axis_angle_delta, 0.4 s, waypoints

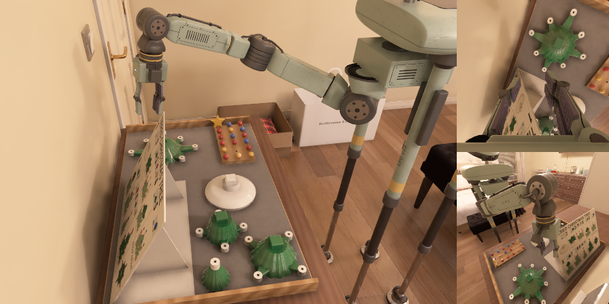R 886 -42 253, 18 1 -98, -91 -39 -17, 46. Base. Camera 798 901 756, -13 -80 -59, -99 16 0

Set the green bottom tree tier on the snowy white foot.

position: -1.9 -8.7 -13.0; rotation: 0.03 0.40 -0.92 23.4
base: 0.0 0.0 0.0
